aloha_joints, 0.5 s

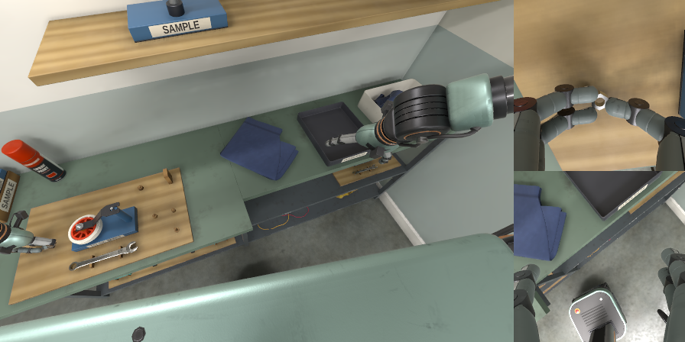R joints -20 126 141 -117 47 14, 418 -339 1127, 39 -12 -91, -43 -90 -7, 126, tips 0 -75 146, 12 74 147, -12 74 147. L joints 16 49 45 49 -75 52, 395 664 845, 0 0 -100, -9 -100 0, 7, tips 0 14 130, 12 -10 132, -12 -9 131. Torso joints 827. Base. Camera 121 -11 1574, 52 -9 -85, -17 -99 0
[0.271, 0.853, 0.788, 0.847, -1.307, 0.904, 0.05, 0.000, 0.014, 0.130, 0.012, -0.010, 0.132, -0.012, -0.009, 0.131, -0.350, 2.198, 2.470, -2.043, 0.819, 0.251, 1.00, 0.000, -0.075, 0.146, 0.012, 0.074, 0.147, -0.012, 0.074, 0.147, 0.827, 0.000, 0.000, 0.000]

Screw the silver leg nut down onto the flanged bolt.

[0.042, 1.002, 1.267, 1.009, -1.440, 1.263, 0.00, 0.000, 0.012, 0.128, 0.012, -0.006, 0.130, -0.012, -0.008, 0.130, -0.351, 2.198, 2.468, -2.043, 0.818, 0.250, 1.00, 0.000, -0.075, 0.146, 0.012, 0.074, 0.147, -0.012, 0.074, 0.147, 0.827, 0.000, 0.000, 0.000]
